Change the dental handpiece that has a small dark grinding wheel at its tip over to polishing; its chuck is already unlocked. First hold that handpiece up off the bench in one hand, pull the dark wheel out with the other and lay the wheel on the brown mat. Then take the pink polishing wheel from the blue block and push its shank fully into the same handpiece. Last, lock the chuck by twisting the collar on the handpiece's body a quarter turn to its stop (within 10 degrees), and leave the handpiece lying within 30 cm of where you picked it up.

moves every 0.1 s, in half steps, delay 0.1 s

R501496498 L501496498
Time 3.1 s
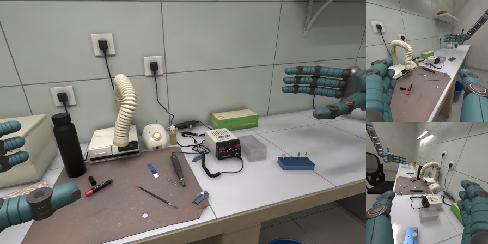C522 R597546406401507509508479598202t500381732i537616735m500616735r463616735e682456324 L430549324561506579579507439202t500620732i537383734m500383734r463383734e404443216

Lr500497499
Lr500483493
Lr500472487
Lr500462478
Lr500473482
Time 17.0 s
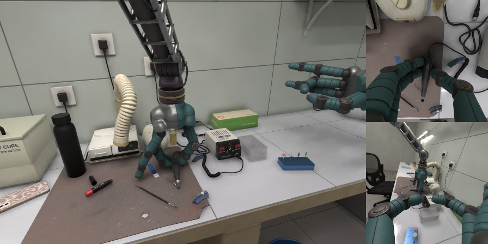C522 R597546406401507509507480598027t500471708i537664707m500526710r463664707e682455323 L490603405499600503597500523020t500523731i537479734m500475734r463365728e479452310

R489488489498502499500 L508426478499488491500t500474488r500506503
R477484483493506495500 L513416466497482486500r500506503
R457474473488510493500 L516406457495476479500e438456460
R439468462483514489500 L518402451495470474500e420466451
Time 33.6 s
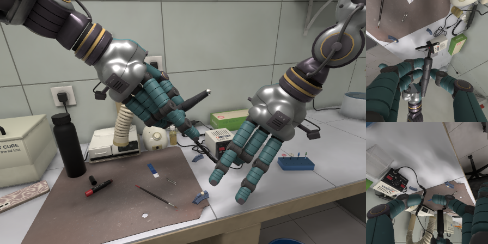C522 R540581378457586528466514407029t500469708i537660710m500526710r463660710e605402324 L495543383566567534494459591020t500523732i537480734m500475734r463376732e412456248

R597494538500468470500t500501500e629530514
R595496537500468472500e619538512
R589500535500466472500i500506495e601546514
R595506542499460470500e584552516 Lt500476490m500528487
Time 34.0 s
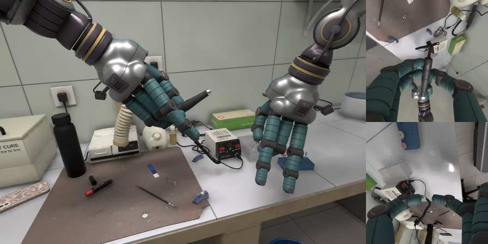C522 R559580385471594519493518402028t500470708i537660710m500526710r463660710e628405325 L495543383566567534494459591020t500523732i537480734m500475734r463376732e412456248

R601512550499458468500i500504496
R597522555497458469500i500500499
R585532557495462473500i500499501
R567540555496468477500
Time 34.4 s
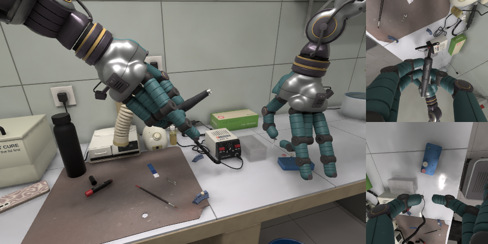C522 R578584395487599511527514405028t500470708i537664706m500526710r463660710e642415328 L495543383566567534494459591020t500523732i537480734m500475734r463376732e412456248

R551544547498476482500
R531540533500484489500
R518532520501492492500
R508518507
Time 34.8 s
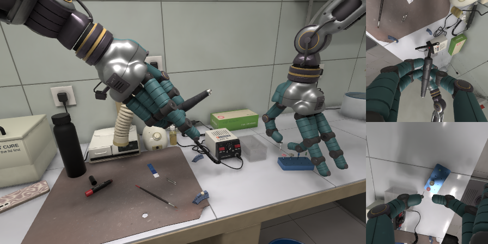C522 R588592404496600505544506410028t500470708i537664707m500526710r463660710e643428334 L495543384566567534494459591020t500523732i537480734m500475734r463376732e412456248

R502508501
R501500498
hold
hold
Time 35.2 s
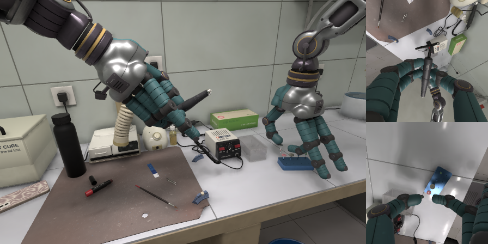C522 R588595405497600506544507410028t500470708i537664707m500526710r463660710e642430335 L495543383566567534494459591020t500523732i537480734m500475734r463376732e412456248

hold
Rt500500499
Rr500504496
R501494498t500501500m500495500
R501488498t500500501
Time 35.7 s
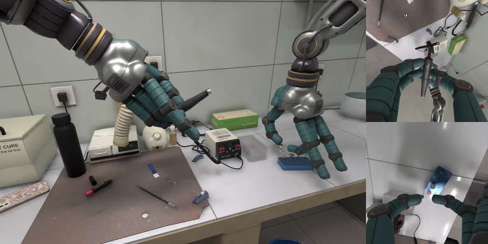C522 R588595405497600506544507410028t500470707i537664707m500526710r463660710e641430335 L495543383566567534494459591020t500523732i537480734m500475734r463376732e412456248

R501478498m500495500
R501470498m500495500
R501466498m500495500
R499470497m500495500
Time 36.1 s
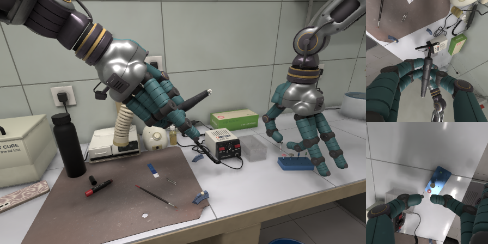C522 R588591405497600507544507410022t500470708i537664707m500521710r463659711e642428334 L495543383566567534494459591020t500523732i537480734m500475734r463376732e412456248

R501476498t500500499m500495500
Rm500495500
Rm500495500
R501498498m500495500
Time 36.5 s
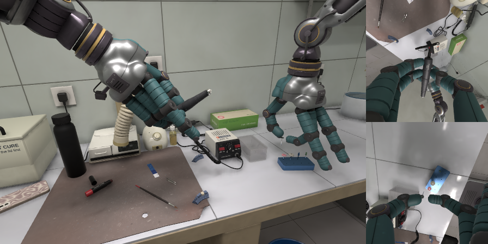C522 R588587405497600507544507410016t500470708i537664707m500515710r463659711e642425333 L495543383566567534494459591020t500523732i537480734m500475734r463376732e412456248

Rt500503500m500499500r500505496
Rt500504499i500496503m500499498r500501499
Ri500492507r500497503
Rt500505499i500490508m500497499r500492506
